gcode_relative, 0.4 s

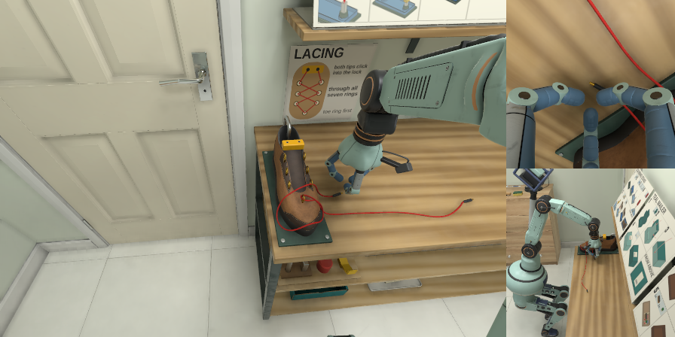R 447 -66 862, 0 1 -100, -28 96 0, 17, tips 0 -16 132, 14 8 133, -15 9 133. Base. Head -5 46. Camera 92 203 1305, 70 -6 -72, -8 -100 0

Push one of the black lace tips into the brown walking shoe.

G91 G1 X-1.8 Y4.5 Z-27.9 A-0.1 B0.0 C-1.0 S17.0
